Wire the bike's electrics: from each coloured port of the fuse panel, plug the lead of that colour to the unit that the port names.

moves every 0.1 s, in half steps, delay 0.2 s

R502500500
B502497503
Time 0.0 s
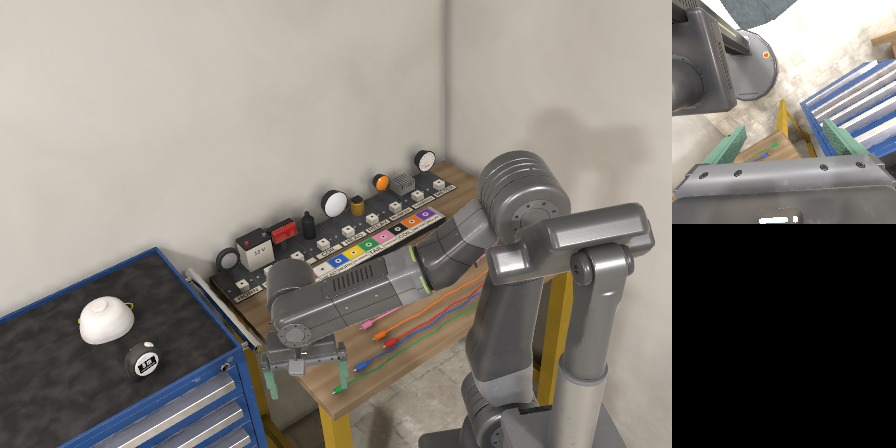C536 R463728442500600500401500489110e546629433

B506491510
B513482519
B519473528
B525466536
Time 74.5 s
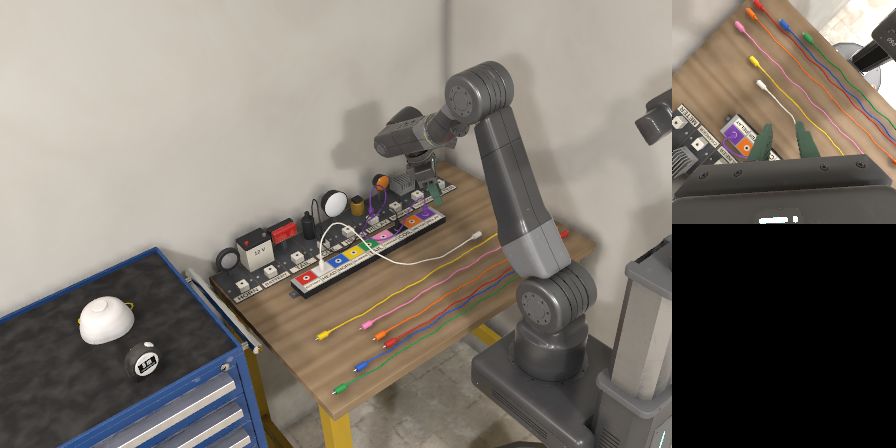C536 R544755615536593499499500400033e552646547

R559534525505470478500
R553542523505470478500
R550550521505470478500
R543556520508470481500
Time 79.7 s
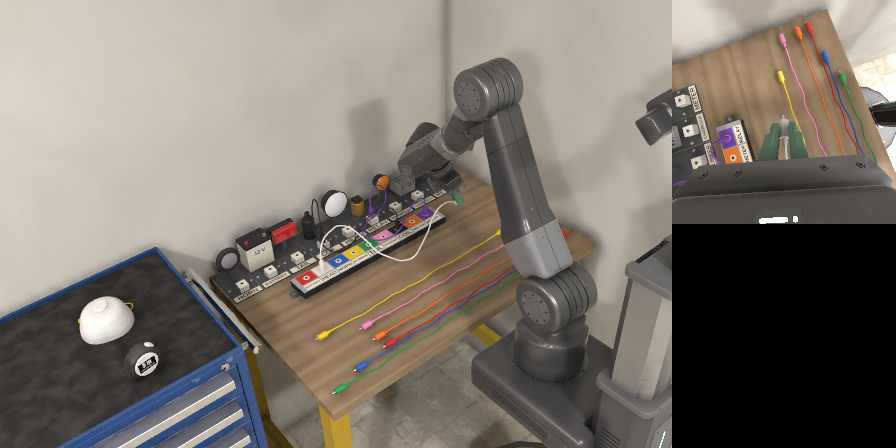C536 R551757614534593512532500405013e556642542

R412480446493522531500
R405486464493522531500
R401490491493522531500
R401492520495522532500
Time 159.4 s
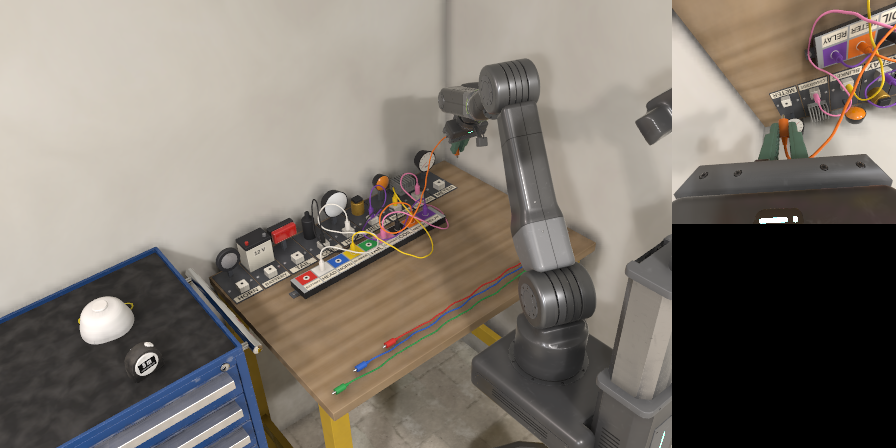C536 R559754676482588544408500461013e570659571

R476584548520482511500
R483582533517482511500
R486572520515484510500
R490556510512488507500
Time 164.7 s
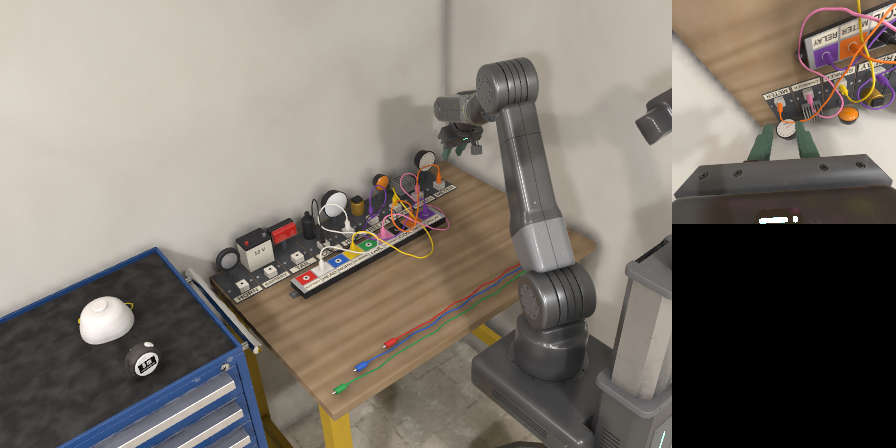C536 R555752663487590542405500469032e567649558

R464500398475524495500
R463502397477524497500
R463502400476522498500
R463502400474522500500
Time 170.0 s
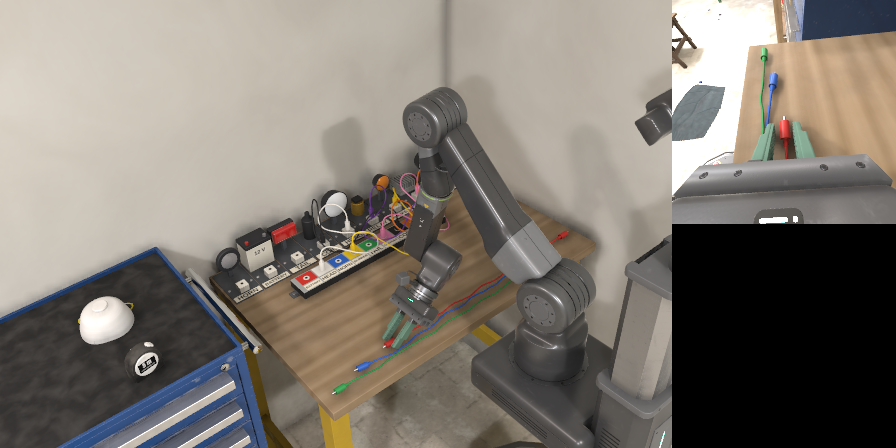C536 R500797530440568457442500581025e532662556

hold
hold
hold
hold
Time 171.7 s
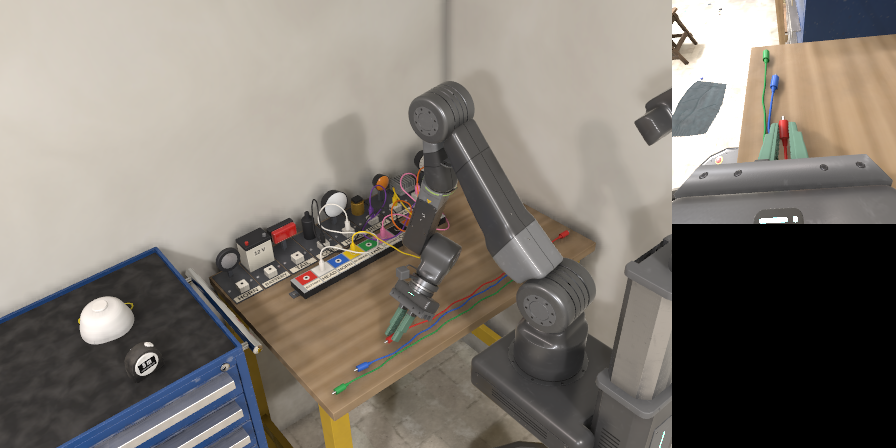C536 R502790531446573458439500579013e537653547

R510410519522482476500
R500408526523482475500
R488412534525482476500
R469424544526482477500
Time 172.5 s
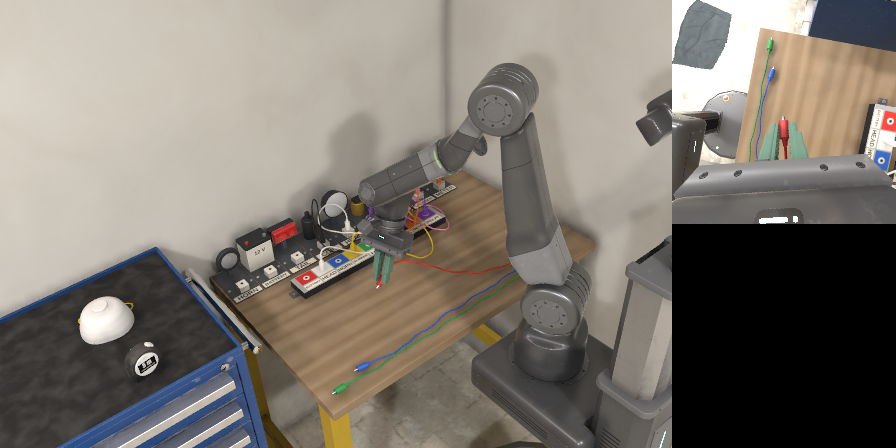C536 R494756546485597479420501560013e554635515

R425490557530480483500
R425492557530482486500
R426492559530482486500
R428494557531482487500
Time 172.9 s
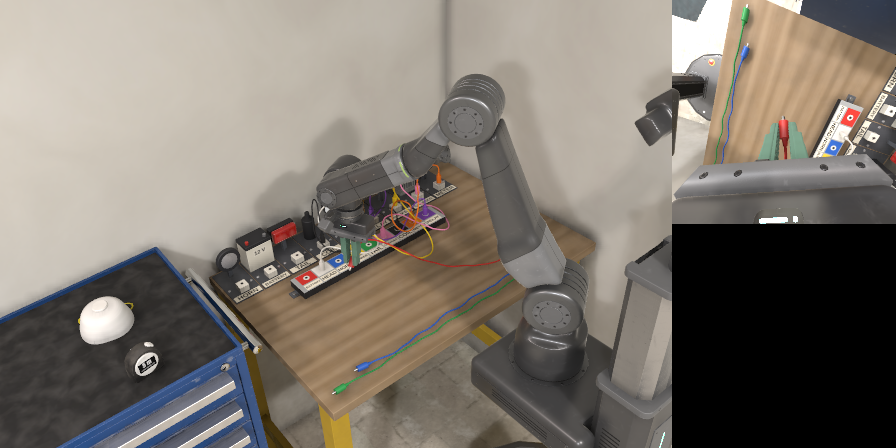C536 R477753559501600500412501547013e540641517

R428498557531482487500
R431510560532482490500
R435524561533480491500
R443540557533480491500
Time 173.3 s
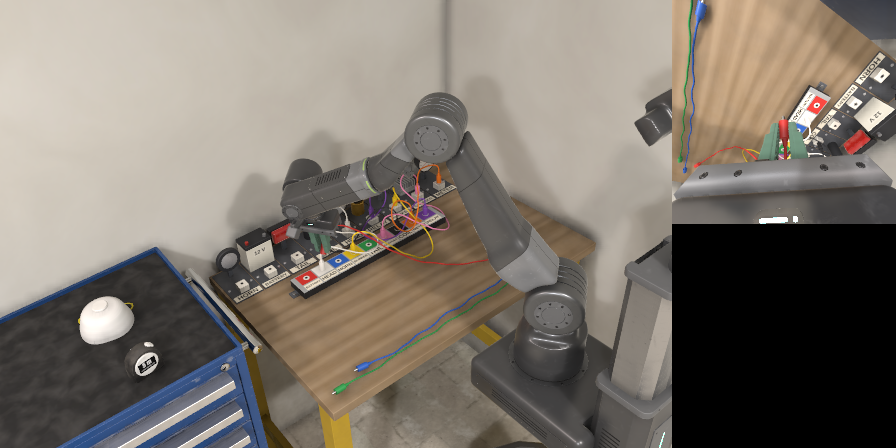C536 R461754573509597524406501535013e524650519

R454556553532482493500
R470572546533482494500
R484580539533480494500
R494576529529482496500
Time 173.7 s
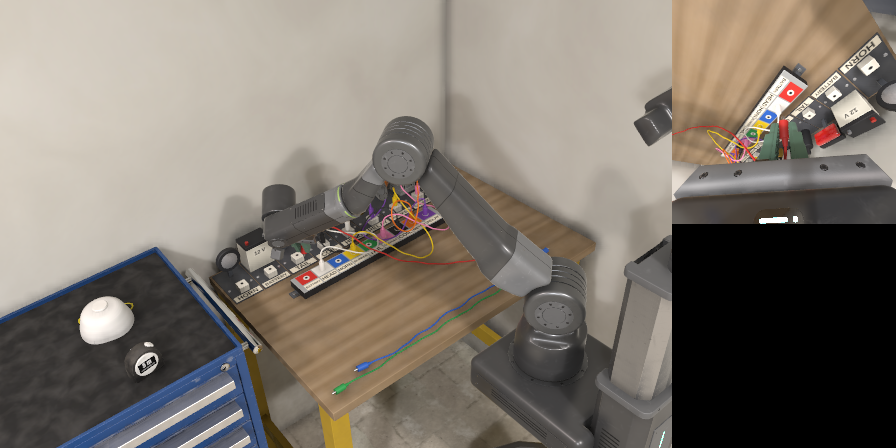C536 R450766585511587549402500521013e510662522

R502566520525484497500
R505552512520488498500
R505536507513492500500
R503520505
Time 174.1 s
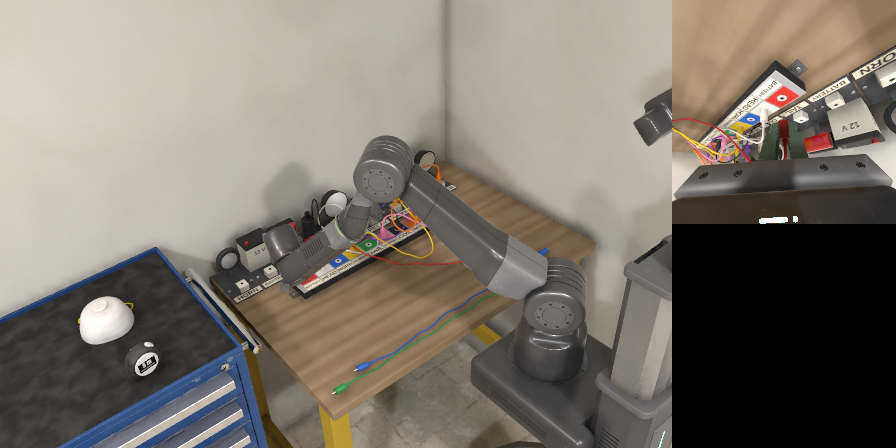C536 R448780590507575566400501510013e503672524

R505508504
R504502501500500500500
hold
hold
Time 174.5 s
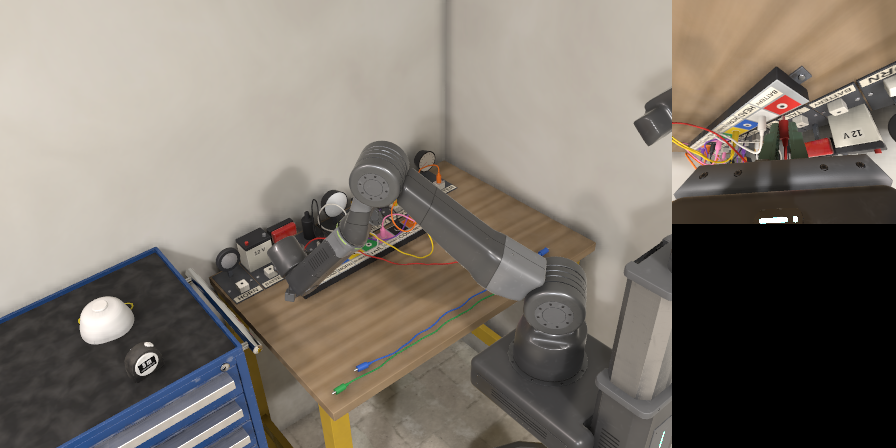C536 R449784591506573568400500508013e501674525

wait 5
R504506501
R504516501
R502518501
R502514501
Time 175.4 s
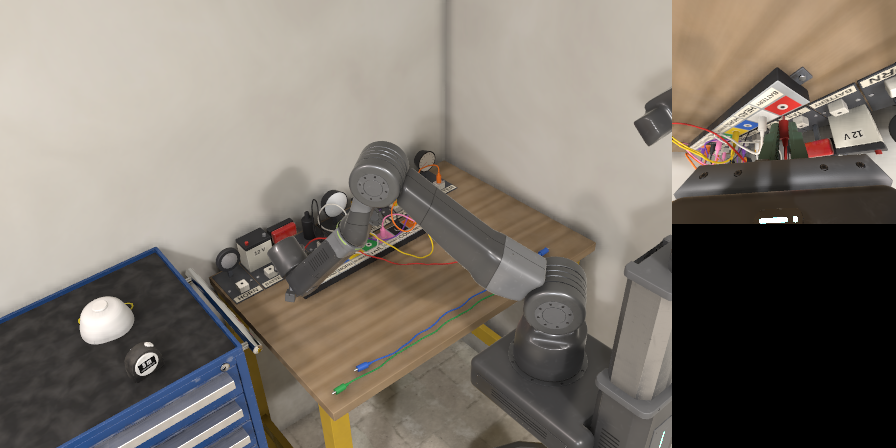C536 R449785591506573568400500508013e501675526

R503514500
R503520500
R503524500
R504526501
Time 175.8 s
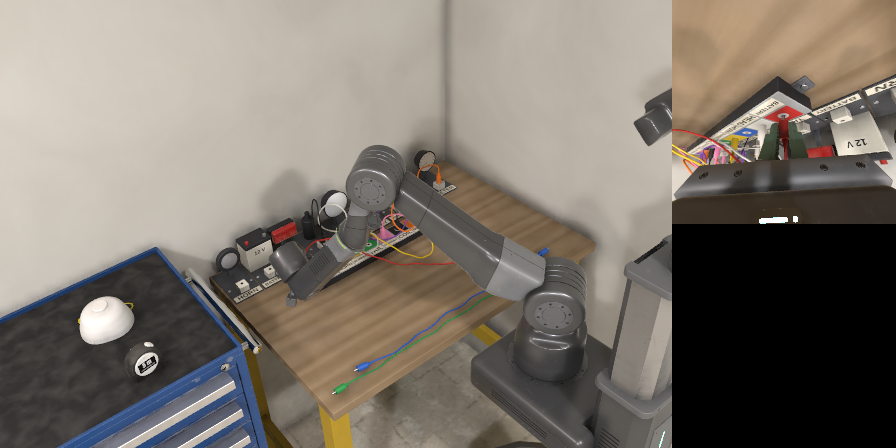C536 R449788591505573568400500508013e499677526

R504526501
R504522501
R504514501
R504506501
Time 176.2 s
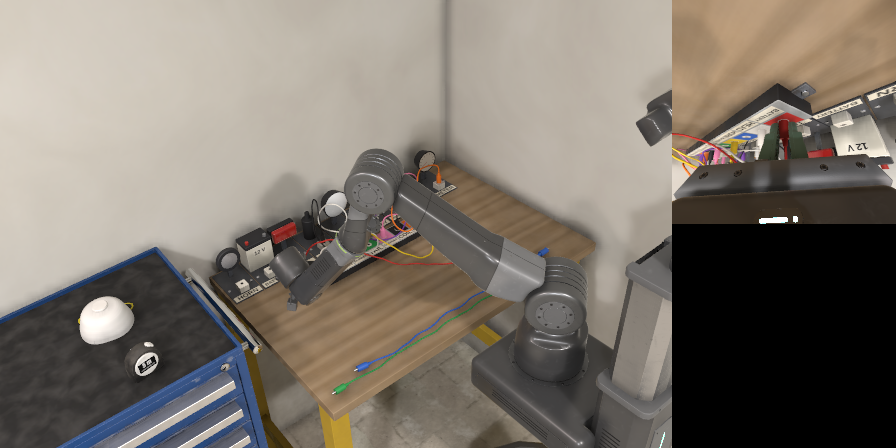C536 R449790591505572569400499508013e498679526

R504504501
R504502501
hold
hold
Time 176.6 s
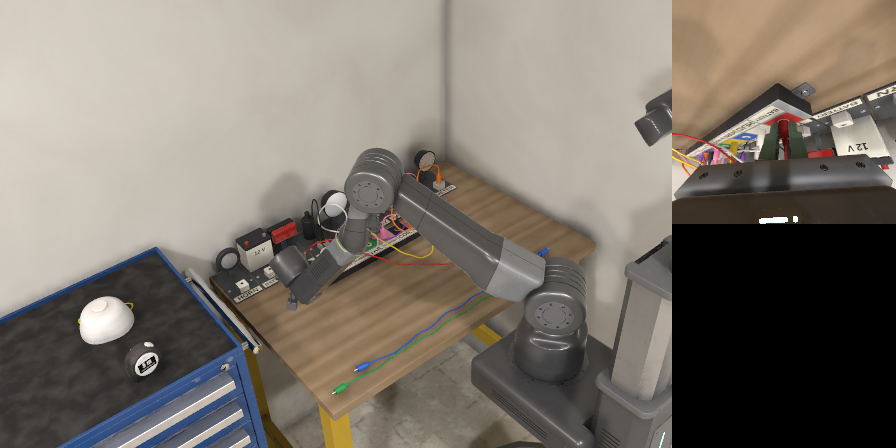C536 R449790591505573569400500508013e499678526

R503498500500500500500
hold
hold
hold
R503498500500500500510
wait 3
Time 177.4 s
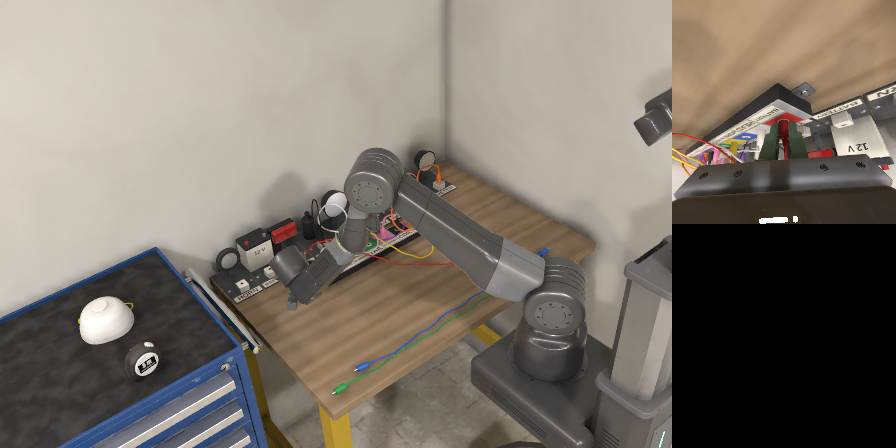C536 R449790591505573569400500508013e499678526

hold
hold
R503494497500500500509
R502482491
R501464483497498500500
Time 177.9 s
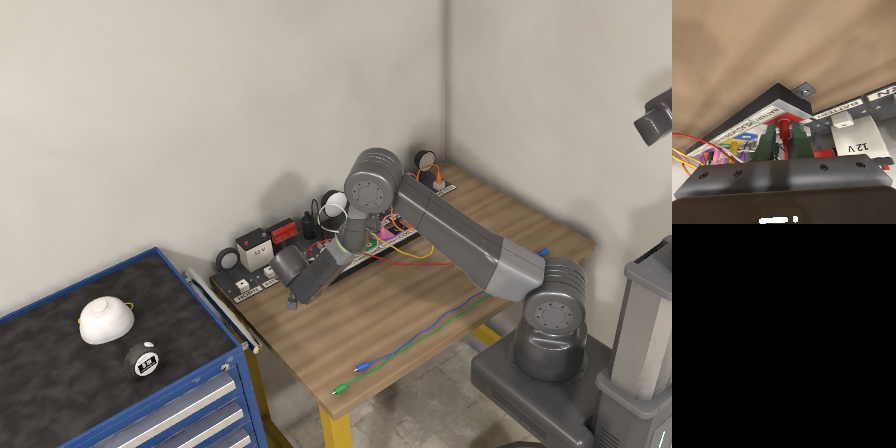C536 R449790591506573568400500508032e499678526

R500446474494496501500
R501432467492490501500
R503420464484484500500
R508414465480480499500
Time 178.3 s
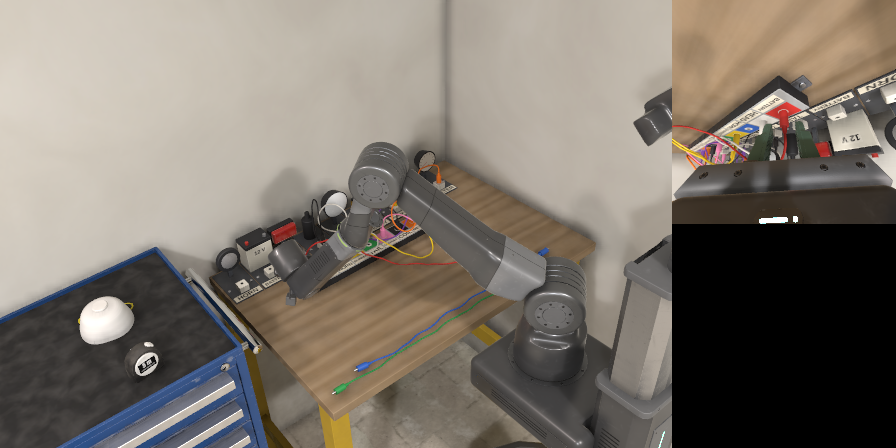C536 R448781586504575566400500505032e504669522

R518414466477476499500
R532418470476472498500
R553428479475472495500
R572444491475474495500
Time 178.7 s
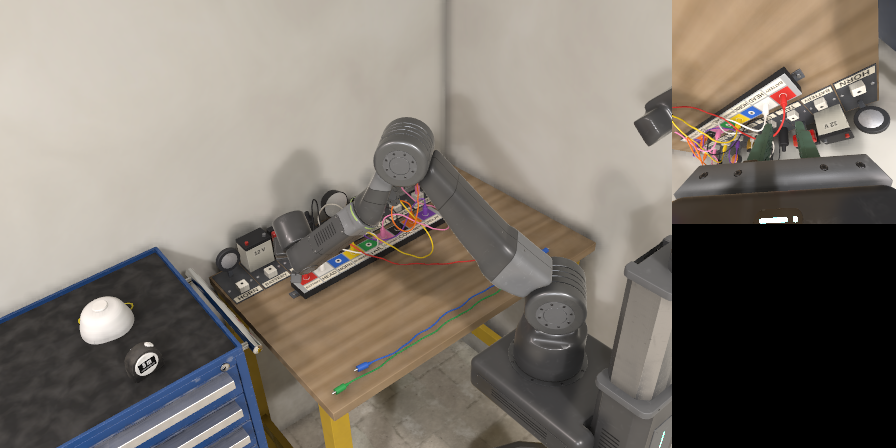C536 R451762578493584554401500488032e521652517

R586462503475474493500
R592478511476472491500
R593490516478472489500
R594498520476472488500
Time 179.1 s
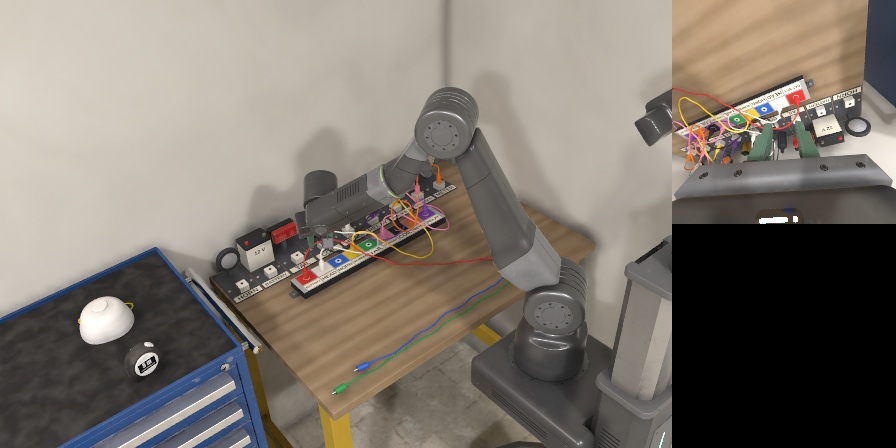C536 R467752577488593535405500468032e538642518

R595502523477472487500
R596502522479472485500
R594502520479472485500
R593502522480472484500
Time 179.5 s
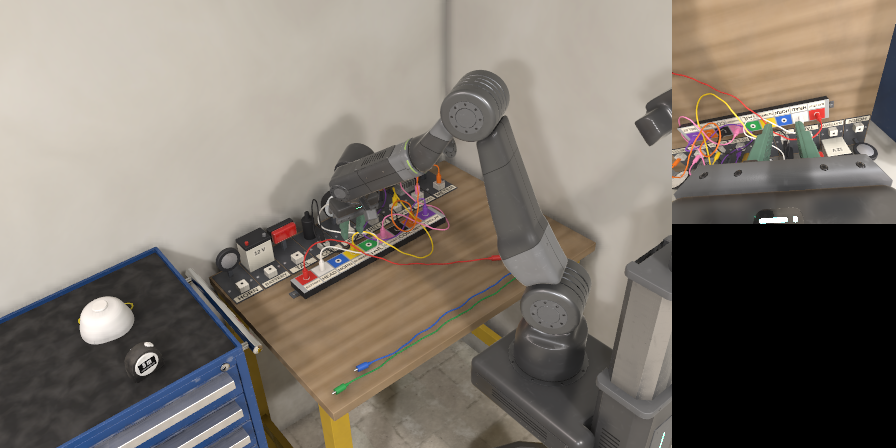C536 R488752582490598516415500448032e548638522

R595502523481472482500
R593502522481472482500
R593502522482472480500
R593502522485472480500
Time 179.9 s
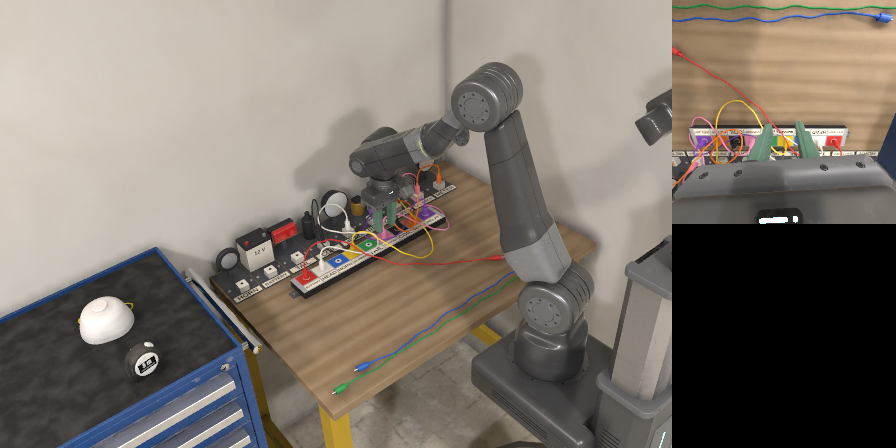C536 R509752587500600499428500431032e553638528

R594502520485472480500
R594502520486472479500
R593502522488472477500
R593506522489472476500
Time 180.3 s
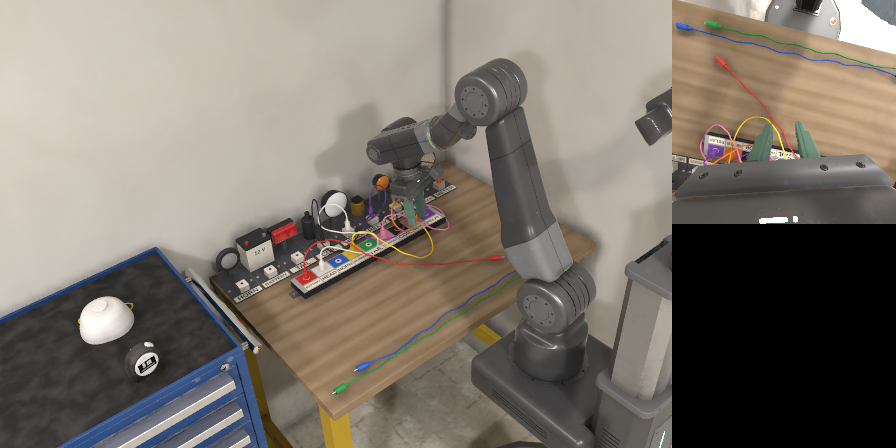C536 R529753592516598488444499417032e555640534

R593510522489472476500
R592518521492472475500
R589530518495472475500
R581542517495472475500
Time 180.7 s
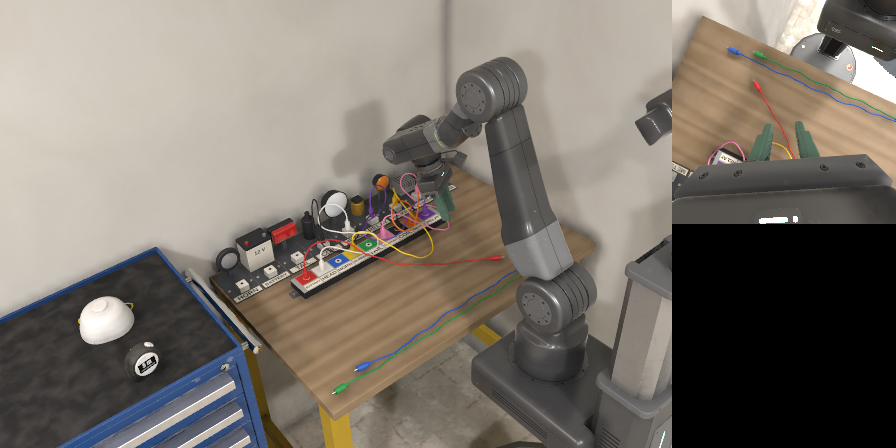C536 R550755597535592485463499407032e556642541

R573556515496472473500
R562566512497472475500
R552576509497472475500
R542580506500472474500
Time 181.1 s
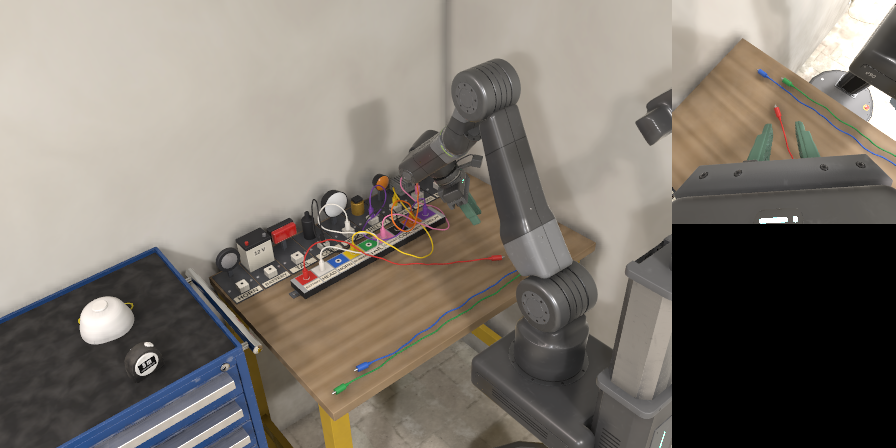C536 R567765601555583490483499401032e553648551

R530572501501474477500
R520558498501478483500
R514544499502484488500
R508530499502490491500
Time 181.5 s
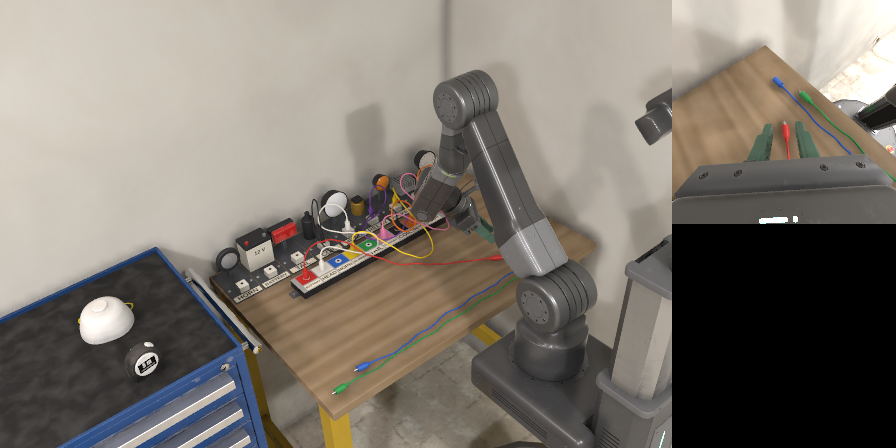C536 R575782602570572501503499400032e545659562

R506516499
R503506500
hold
hold
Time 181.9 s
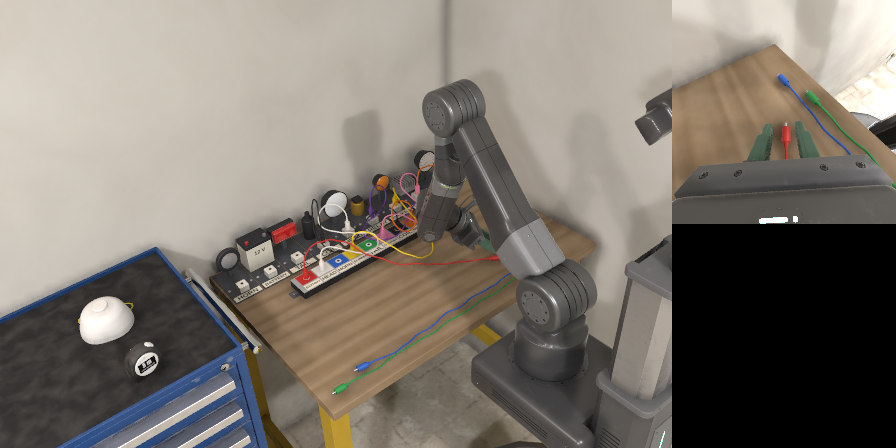C536 R577788602573568507509500400032e542663566

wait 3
R500500497
hold
hold
R503518497500508500493
R507534495500512500500
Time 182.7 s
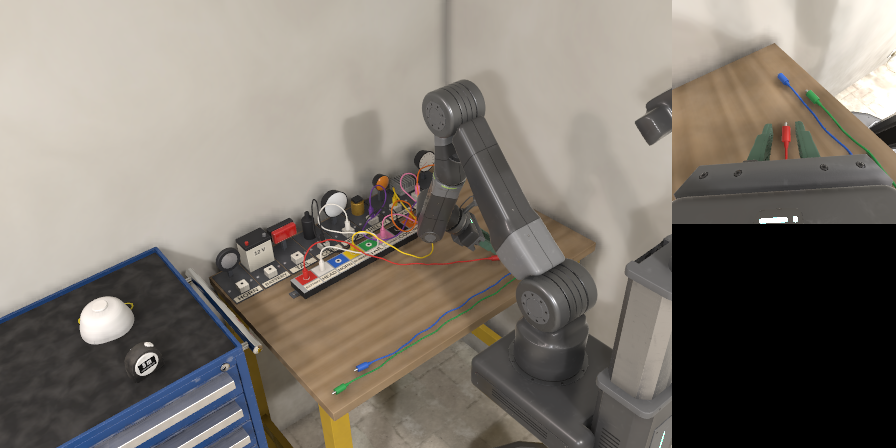C536 R577788602573568507509500400032e542663566

R504536498500508500500
R503530497
R500520497
R498510499
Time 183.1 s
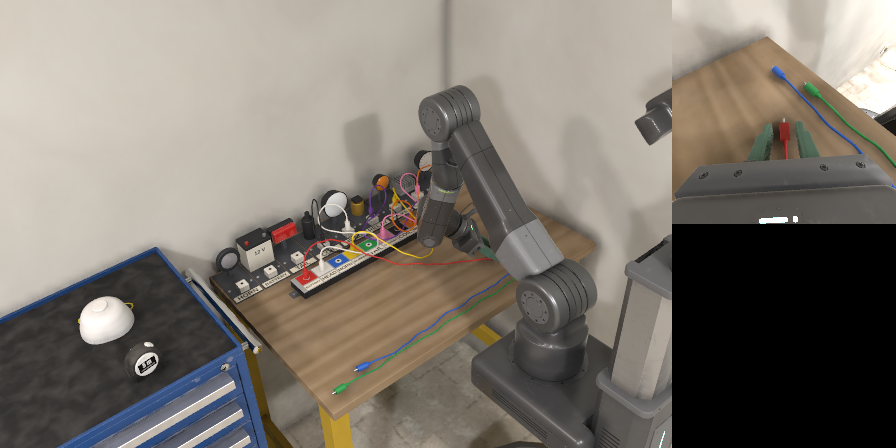C536 R578795602573568502503500400032e540670571

hold
R501500498
R501498498500500500475
hold
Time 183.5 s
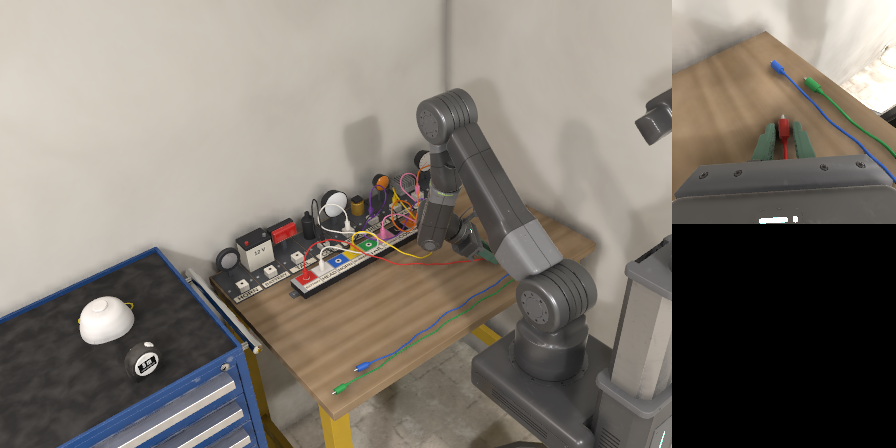C536 R578797602573568502503500400025e540671571

hold
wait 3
R497482497500502503500
R491460498501504506500
R486438499501508511500
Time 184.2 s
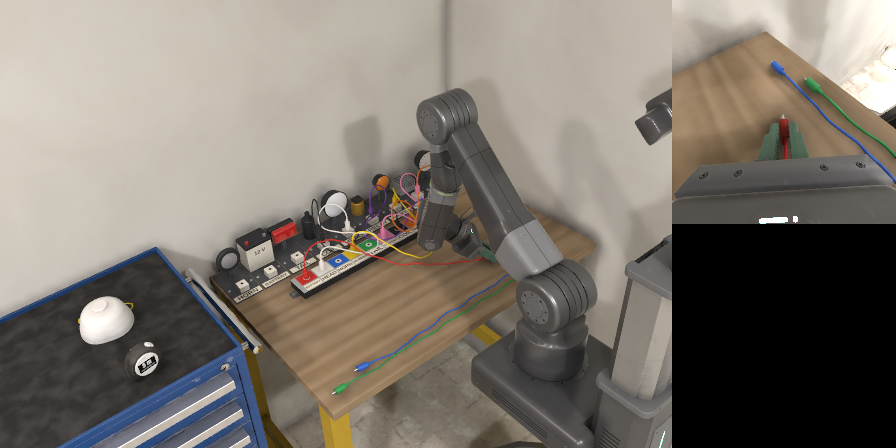C536 R578796602573568502503500400014e540669570

R481422498500512516500
R474410494500514518500
R464404491501516521500
R452408486502518523500
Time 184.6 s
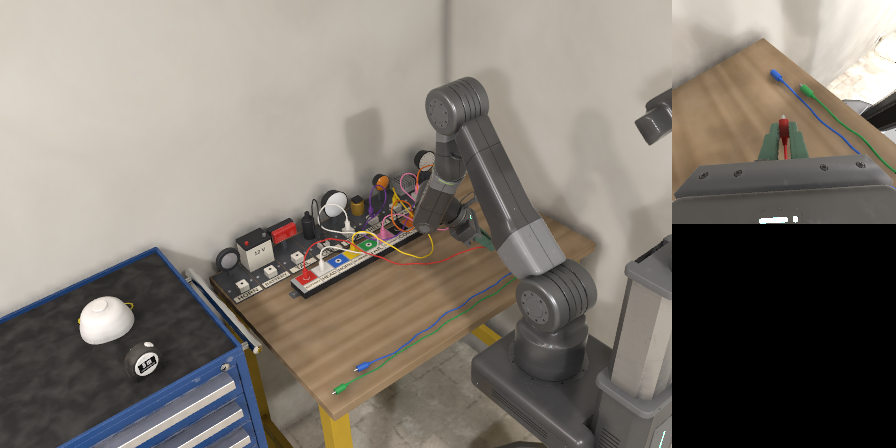C536 R574782601566575498496500400014e547655559

R442416479502518523500
R428430472504516521500
R417446466504516521500
R412462459504516521500
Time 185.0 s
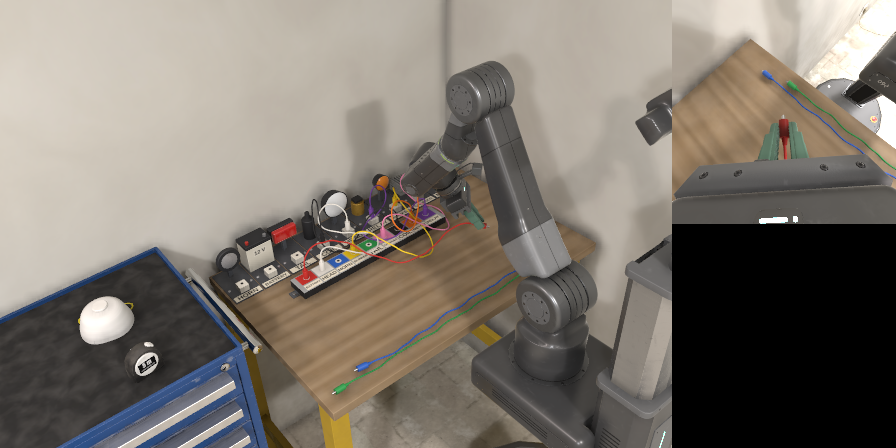C536 R562762598551585492483501401014e554644543

R407476455505518522500
R406486454505518522500
R406492454505516522500
R404496453508516522500
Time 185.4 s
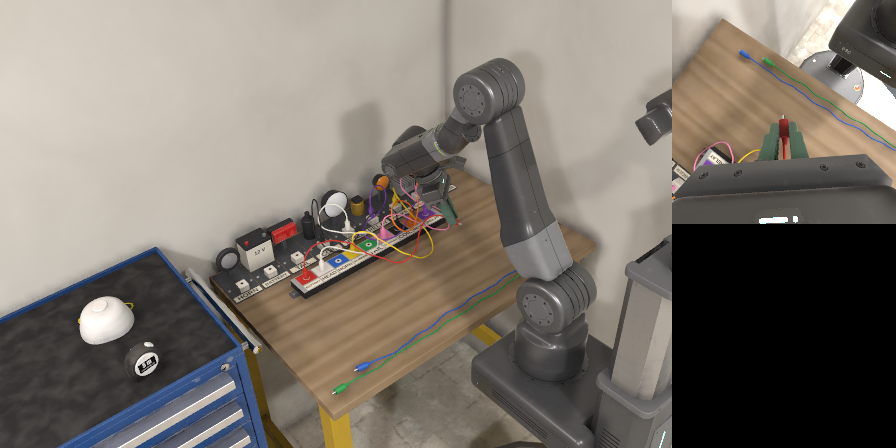C536 R542755589536593490471501404014e554639533

R403496454508518522500
R404494453508518522500
R406494454509516520500
R405494456512516520500
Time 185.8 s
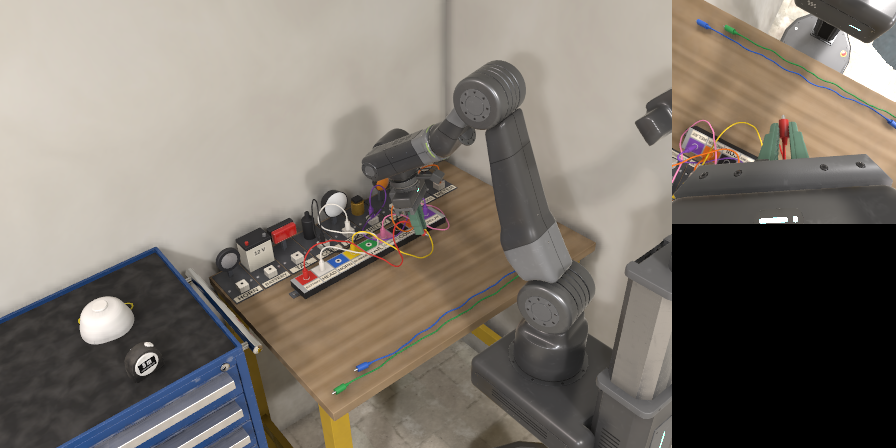C536 R520753579519598492459500409014e552638525

R405494456511518522500
R402496459511518522500
R400496467512516520500
R398496479513516519500
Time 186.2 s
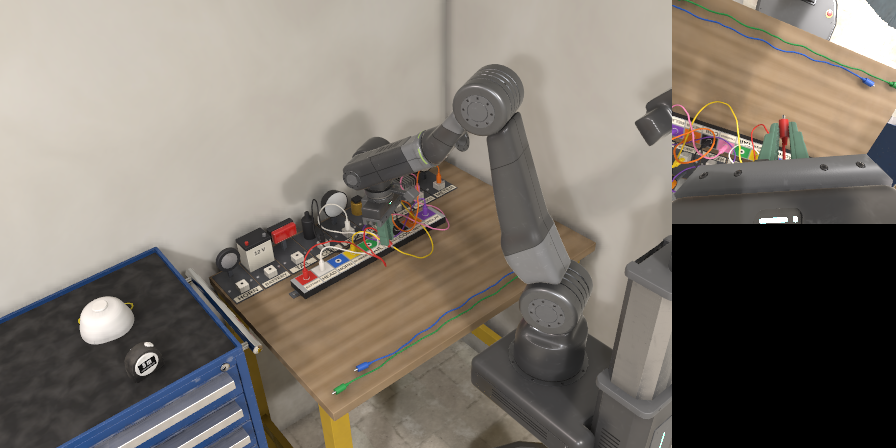C536 R498751569503600498448500415014e550637519

R395496492513518519500
R397498509515516520500
R399498523516516518500
R403498540516516518500
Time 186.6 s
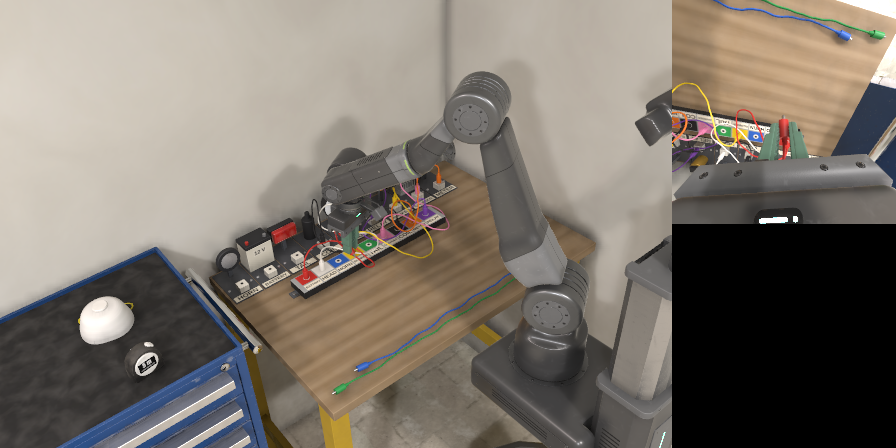C536 R475751565490599508437500422014e542640517

R409500552516516518500
R412500560517516517500
R417504564517516517500
R420514566519518515500
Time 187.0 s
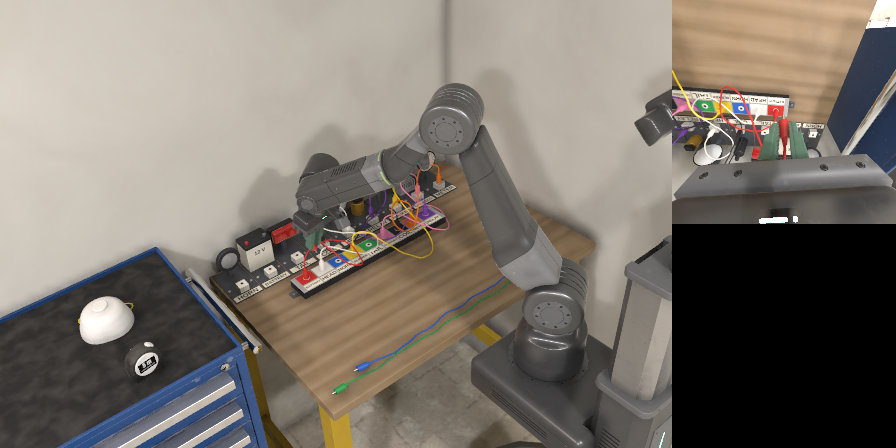C536 R454750574479595522428500431014e530646520

R424524567519518515500
R430542564519516515500
R439558562520516514500
R453576554523516513500
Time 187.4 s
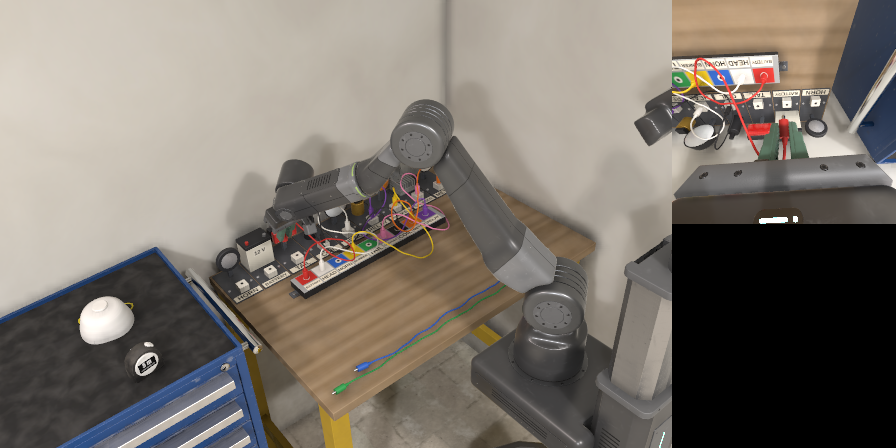C536 R435754588473589537419500441014e517657525

R465586546523516513500
R481584533518514512500
R489574522515512510500
R496558515512508507500
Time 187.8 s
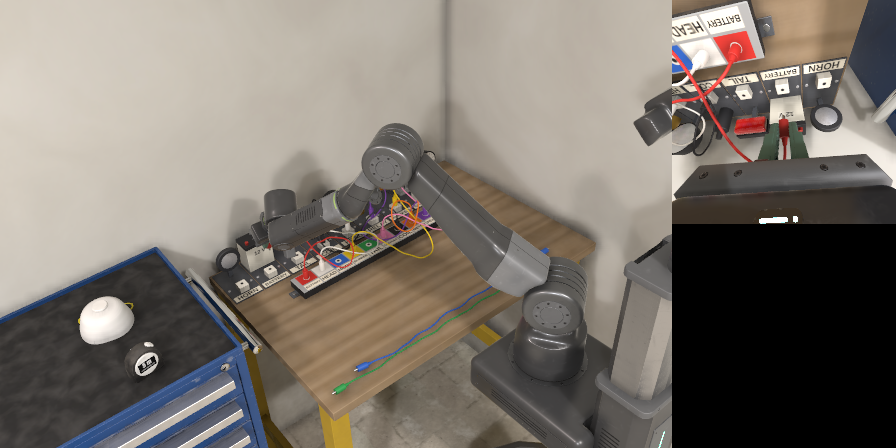C536 R425771599471579554412500452014e505672531

R500542510509506505500
R502524504
R502510501
hold
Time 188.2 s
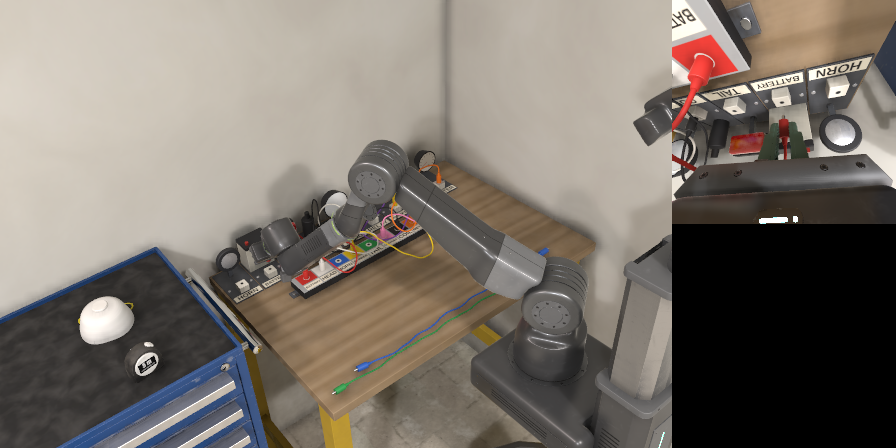C536 R423783602471573562410500457014e501679534

R503500503
hold
R503498500
hold
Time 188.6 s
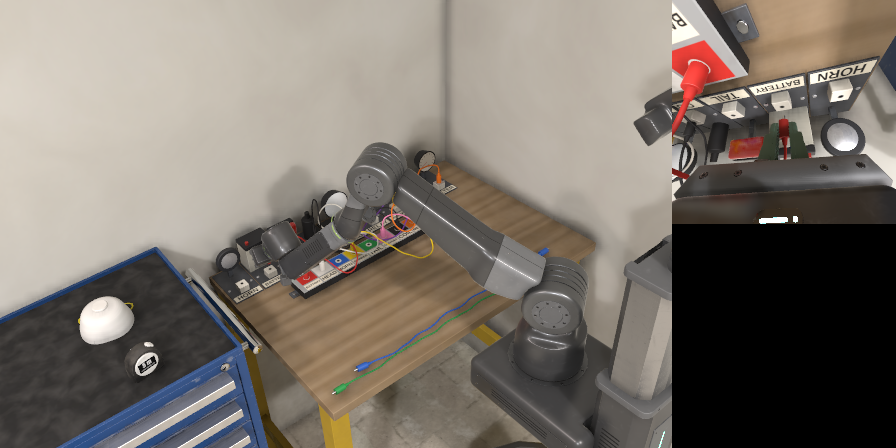C536 R423784603471573562410500457014e500680535

hold
hold
R504496501
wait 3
R503506500
R503514500
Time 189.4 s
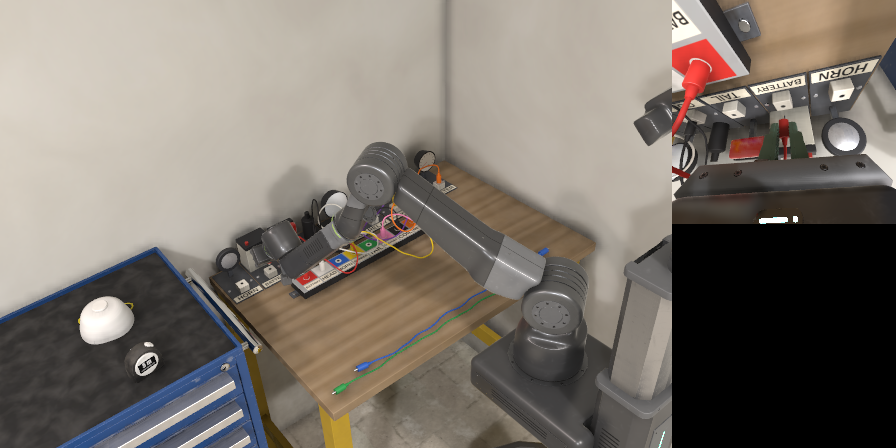C536 R424783603471573562410500457014e501680535

R502516501
R503514500
R503516500
R503520500
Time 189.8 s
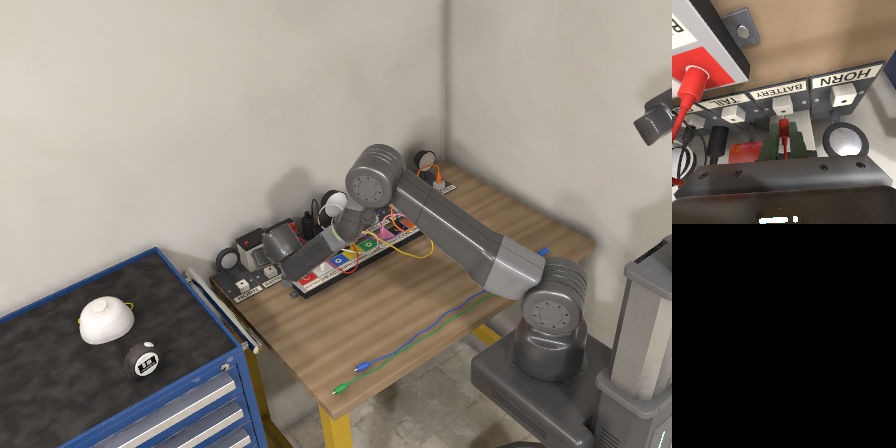C536 R424787603471573562410500457014e499682536

R503522500
R503528500
R503530500
hold
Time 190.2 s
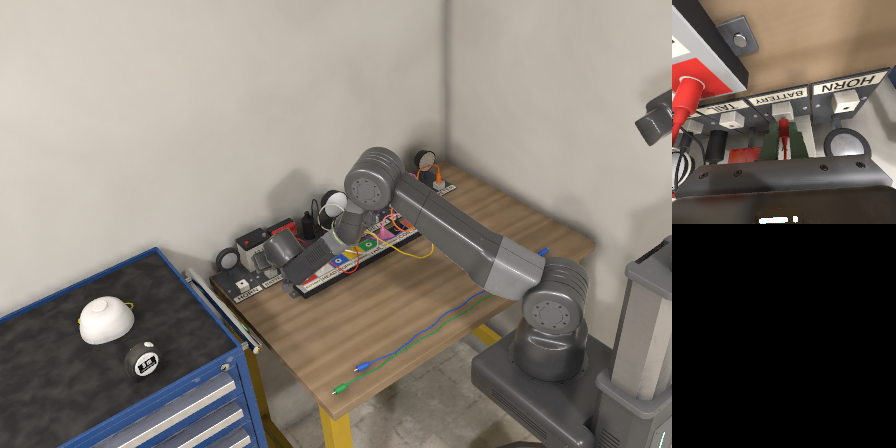C536 R424789603470572563410500457014e498684537

R504514501
R504506501
R504504501
hold
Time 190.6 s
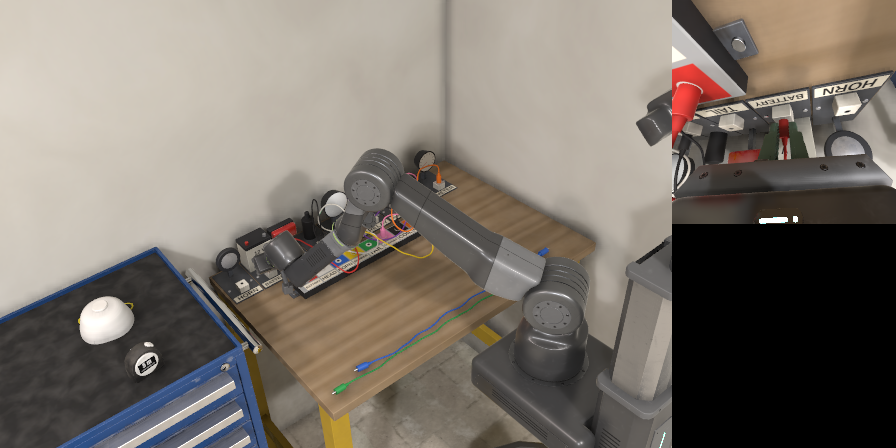C536 R423790603470572563410500457014e498684537

R504502498
hold
R503498500500500500500
hold
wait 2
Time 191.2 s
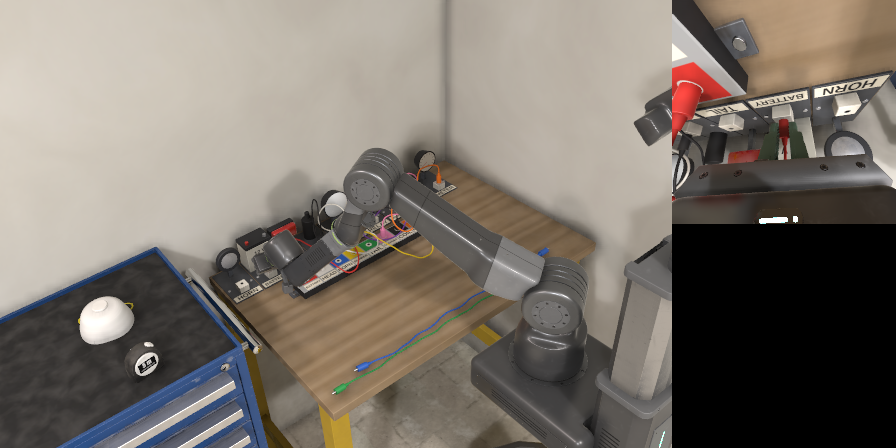C536 R423790603471573562410500457014e499684537

R503498500500500500510
R503498500500500500509
hold
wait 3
R503496500500500500509
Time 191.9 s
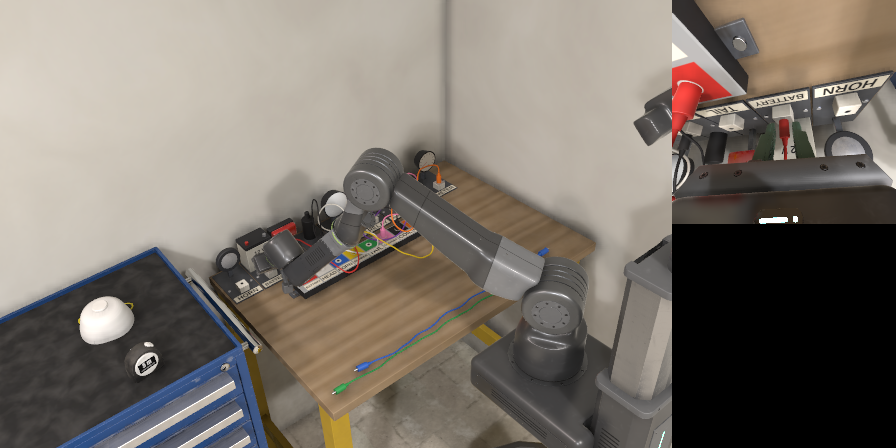C536 R424790603471573562410500457024e499684537

R504488495
R507478488497500500500
R512462482496502499500
R516446477494506498500
R516432471489512494500
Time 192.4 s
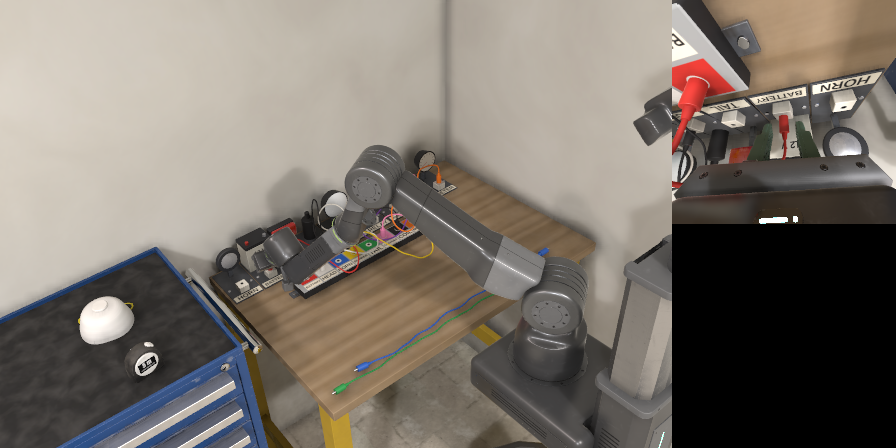C536 R425785601471574561409500458033e500680534

R517424470484518492500
R521426465478524492500
R526428459475526493500
R531434453474526494500
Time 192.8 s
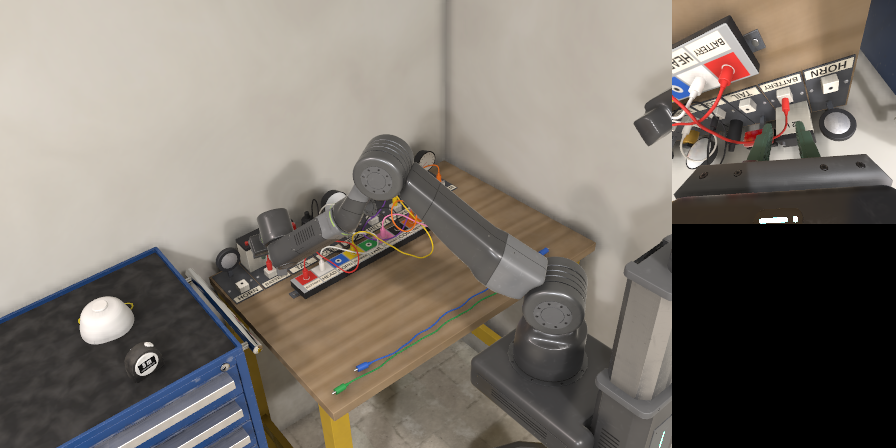C536 R428770594482582555405500470033e505670527

R535440448474526494500
R540448445474526494500
R545456441473526496500
R552466439471528497500
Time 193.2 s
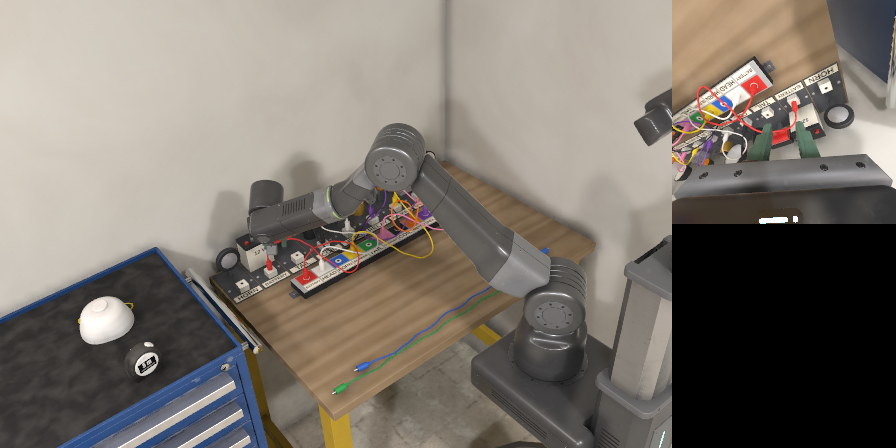C536 R435757583495592540401500489033e511662522

R556476437472528500500
R558486436473526501500
R558494436473526501500
R558500436472526503500
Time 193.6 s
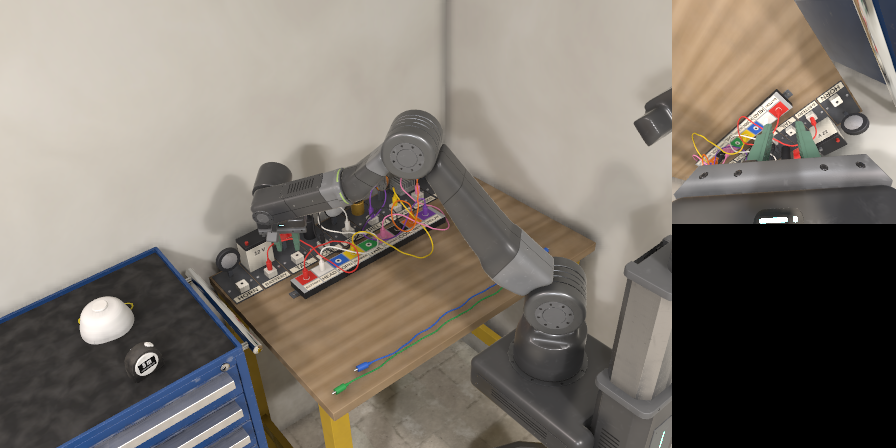C536 R447751569501598520400499509033e520653519

R559502437473526504500
R559502437474528507500
R559502437474528507500
R559500437474526507500
